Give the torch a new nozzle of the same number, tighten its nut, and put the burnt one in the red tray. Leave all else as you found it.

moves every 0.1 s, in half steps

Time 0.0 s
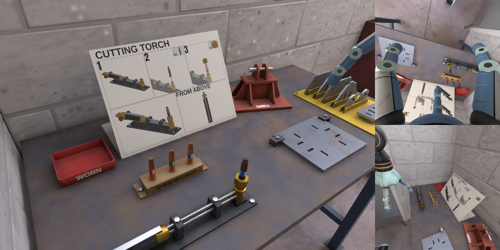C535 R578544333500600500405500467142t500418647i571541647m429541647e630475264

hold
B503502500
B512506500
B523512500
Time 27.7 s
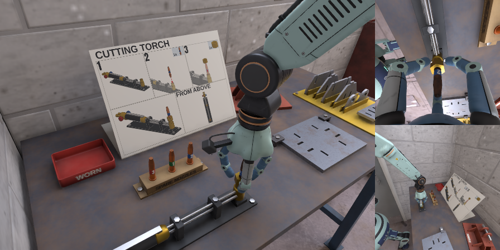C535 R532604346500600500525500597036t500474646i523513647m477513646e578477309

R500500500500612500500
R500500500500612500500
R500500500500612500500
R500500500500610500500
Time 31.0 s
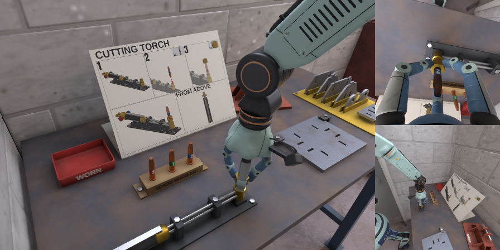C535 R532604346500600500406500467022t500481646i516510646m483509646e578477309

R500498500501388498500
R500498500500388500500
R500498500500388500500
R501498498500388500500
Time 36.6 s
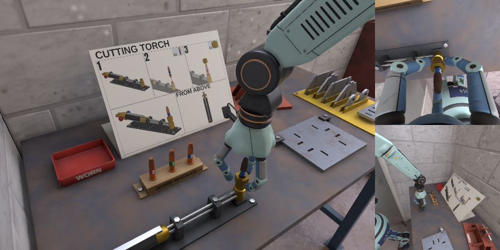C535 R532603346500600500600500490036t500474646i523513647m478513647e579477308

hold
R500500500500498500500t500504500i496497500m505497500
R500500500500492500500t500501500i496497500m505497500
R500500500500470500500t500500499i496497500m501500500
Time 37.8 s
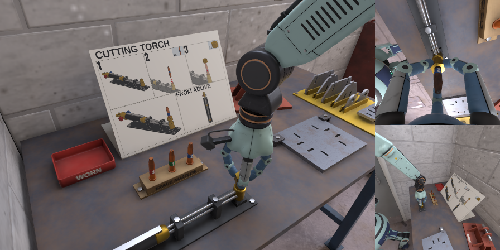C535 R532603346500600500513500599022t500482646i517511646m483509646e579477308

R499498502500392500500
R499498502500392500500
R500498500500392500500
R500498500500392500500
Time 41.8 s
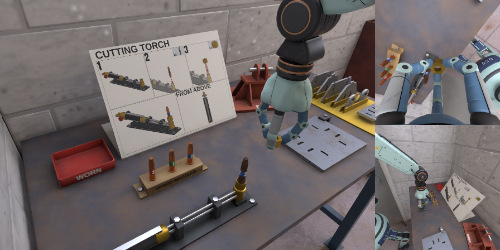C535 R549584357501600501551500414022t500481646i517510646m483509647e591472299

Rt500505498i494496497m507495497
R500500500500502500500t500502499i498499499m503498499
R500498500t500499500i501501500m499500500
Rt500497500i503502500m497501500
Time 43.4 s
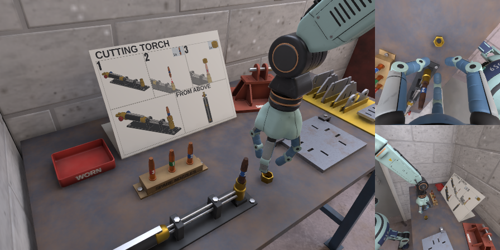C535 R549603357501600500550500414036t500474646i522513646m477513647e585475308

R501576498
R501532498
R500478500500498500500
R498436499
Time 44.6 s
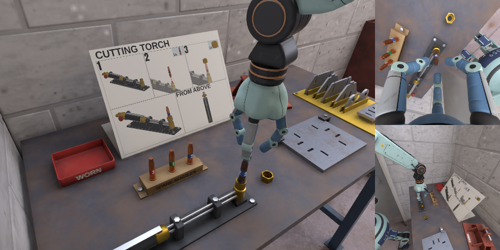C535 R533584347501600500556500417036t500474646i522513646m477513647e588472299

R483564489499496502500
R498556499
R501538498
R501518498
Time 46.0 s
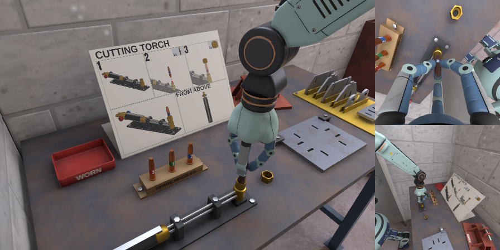C535 R532594346500600500557500418011t500487647i512507647m488507647e583474304

Rt500509495i489494493m511493493
Rt500509495i489493493m512493493
hold
hold
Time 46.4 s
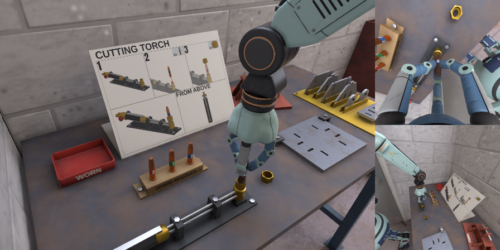C535 R533595346500600500557500418009t500488646i511507646m489506646e583475304

hold
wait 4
R500490500
R500472500
R493452502502500501500
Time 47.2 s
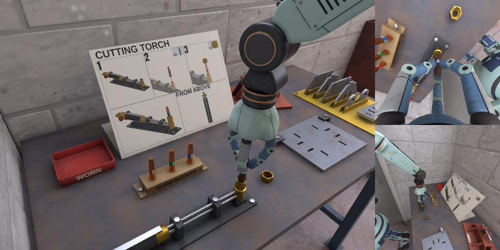C535 R533592346500600500557500418009t500488646i511507646m489506646e584474303

R479434507503498502500
R454442512506498505500t500510495i488493493m514493492
R424470522509498507500t500511494i487492492m515492491
R402492530513498510500t500512493i485491490m517491489
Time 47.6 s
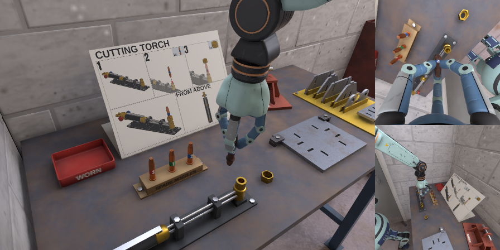C535 R523581349496600505558506419009t500488646i511507646m489506646e584473301

R395500532514498511500i485491491
R398502529516498512500
R398502529516498515500t500512494
R397504530514498514500
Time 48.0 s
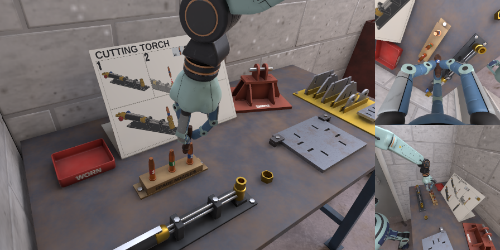C535 R503581355489598514558518421008t500489645i511506645m489506646e573478307

R397506530516498512500
R395508529516496512500
R397508530517496514500
R398508532517498514500
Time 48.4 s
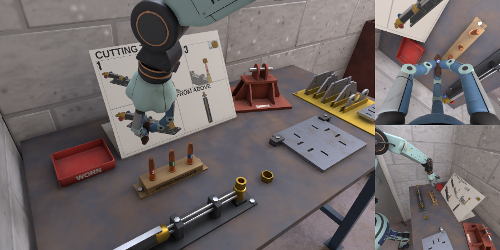C535 R477582363479594526557533425008t500489646i511506645m489506646e560486311

R398510529516498512500
R398512529516498512500
R397514530517498514500
R400516530517498514500
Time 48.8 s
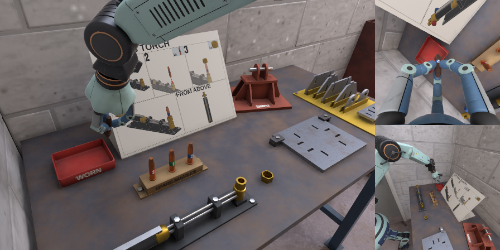C535 R454584370472589536555546430008t500489646i511506645m489506646e546497314

R402520530516496512500
R416534525513498510500
R441556520510498510500
R468560511
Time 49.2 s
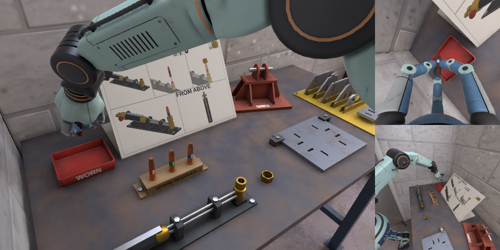C535 R436592375465583543553556436008t500489646i511506645m489506646e534511316

R488548506
R499528502
R502514501502500501500
hold
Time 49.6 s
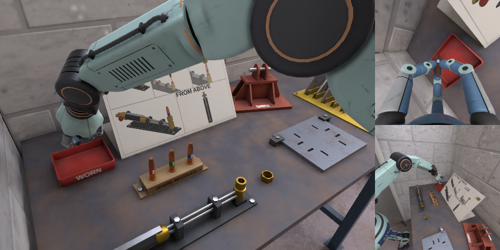C535 R435599376464582544552557437008t500489646i511506645m489506646e531515317

hold
hold
R498526499t500509495i489493493m514494492
R498550499t500507496i491494495m511496494
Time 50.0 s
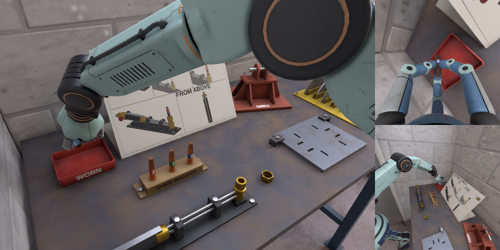C535 R434603376464582544552557437008t500489646i511507646m490506646e531516317

R498550499t500506497i493495496m510497495
R501534498t500505498i494496497m508497496
R506524492m507497496
R511518486t500504498i495497498m506497497
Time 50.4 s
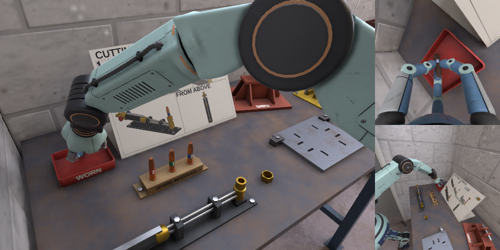C535 R435610375463582544552557437010t500488646i512507646m489507646e529519318

R512518484
R510520487m506497497
R506512492t500502499
R502506497i494497497
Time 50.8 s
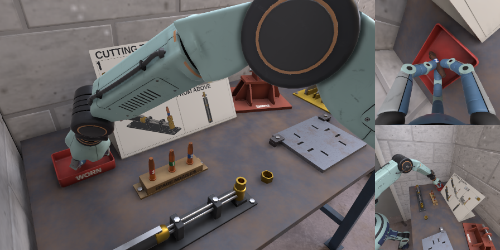C535 R437613373463582545552558437010t500489645i513507647m489507646e530518317

Rt500501500
Ri494498497
Rt500501500i495498498m504498498
Ri498499499m501499499
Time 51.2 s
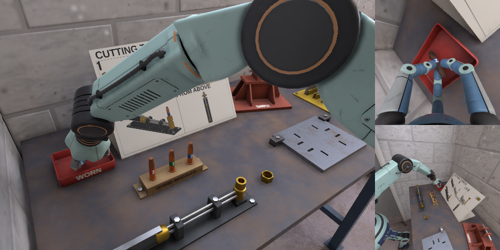C535 R437613373463582544552558437011t500489645i513507647m489507646e530518317

Rt500499500i501500500m499501500
Rt500497500i503501500m497502500
Rt500494500i504502500m496503500
R499498502t500489500i508505499m491505500
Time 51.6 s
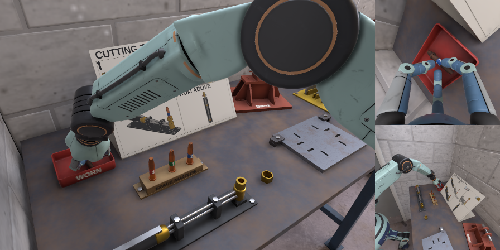C535 R437613373463582544552557437018t500485645i517509647m485510646e530518317

Rt500491501i506504499m492504500
Rt500494501i503503500m495502500
Rt500497501
R501498498
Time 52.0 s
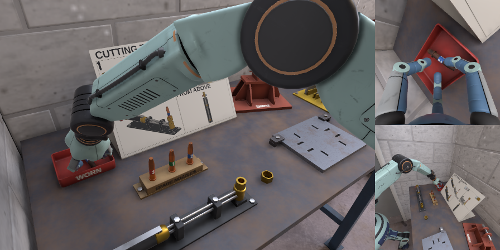C535 R437613373464582544552557437032t500477646i521512647m479512646e530518317

R500490500498502499500
R500464503487510497500
R499440504477518494500
R498430503472522493500
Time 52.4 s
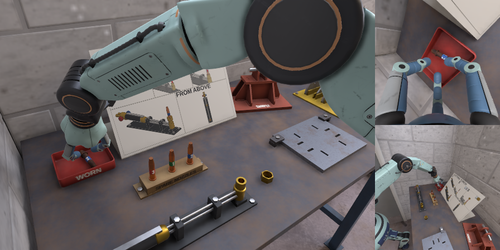C535 R437604373470588537547548426032t500476647i521512647m479512646e530517317

R499432502471524492500
R510440500473526492500
R526450500475526493500
R547462502478530495500
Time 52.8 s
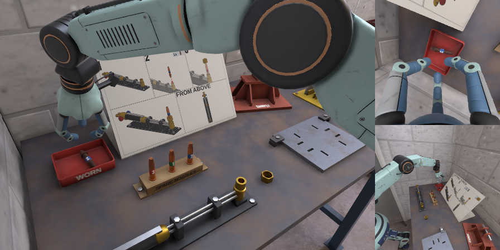C535 R441592373480595524532529410032t500476647i521512647m479512646e530519319

R567476502481532495500
R583490502482534496500
R590498500484534498500
R595500499485534496500
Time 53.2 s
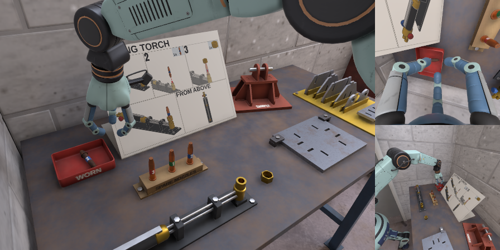C535 R460590372487598516508517402032t500476647i521512647m479512646e539508321

R595498499485534496500
R597498500485536496500
R595500499487536494500
R594500501488536493500
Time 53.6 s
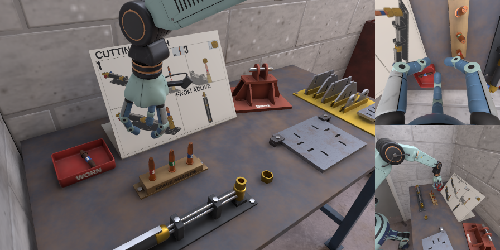C535 R481590372493599509482507402032t500476647i521512647m479512646e551497321

R594500501488536493500
R594500501488534493500
R588506501489532491500
R568526501492526494500
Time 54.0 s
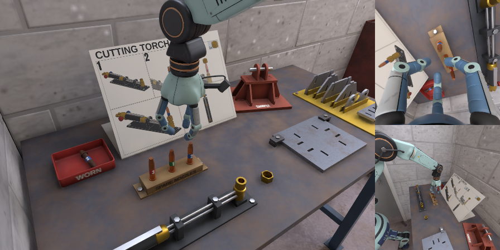C535 R501591372498600502458501409032t500476647i521512647m479512646e561490321

R544550499495518496500
R521562499
R506562499500502497500
R500544500
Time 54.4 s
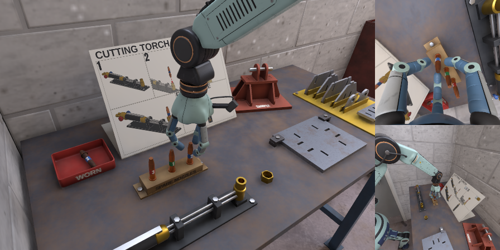C535 R505602372500600500452500412032t500476647i521512647m479512646e560493324

R500522500500500500500
R500508500
hold
hold
hold
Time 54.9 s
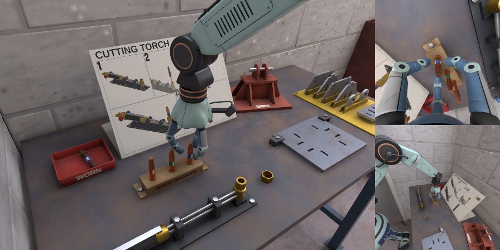C535 R505605372500600500452500412032t500476647i521512647m479512646e559494325

R498500499t500512500i489493500m510494500
R498498496
Rt500511500m510494500
Rt500504498i494496497m506496498
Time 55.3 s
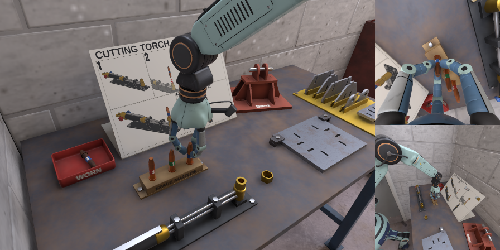C535 R505605371500600500452500412012t500487647i512507647m487507647e559494324

Rt500509496i488493493m511494494
Rt500513492i483490488m516491489
Rt500514493i483491489
R500500500m516491490
